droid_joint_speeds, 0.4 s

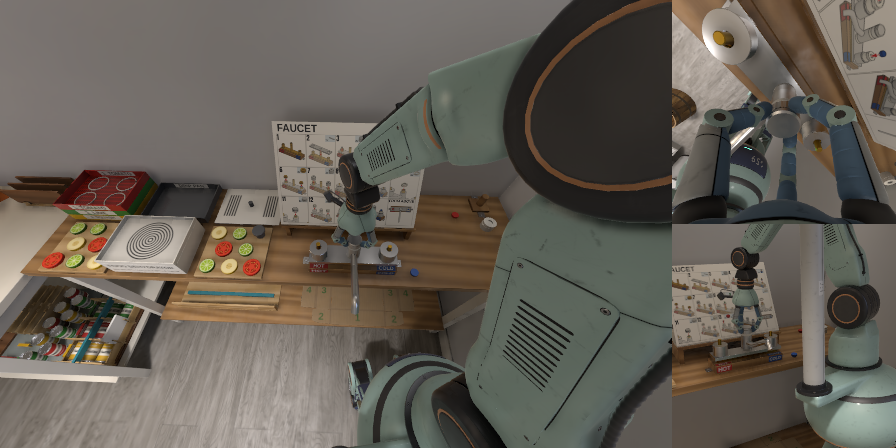R joints -17 12 123 -2 39 95, 360 115 136, -1 1 -100, 24 -97 -1, 30, tips 0 -23 146, 22 2 145, -16 19 146. Torso joints 289. Base. Camera 43 202 689, 56 -7 -83, -12 -99 0

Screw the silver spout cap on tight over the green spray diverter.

[-0.01, 0.00, 0.00, 0.00, 0.00, 0.01, 0.74, -0.003, -0.063, 0.024, 0.093, -0.017, 0.036, -0.043, 0.091, 0.041, 0.000, 0.000, 0.000, 0.000]
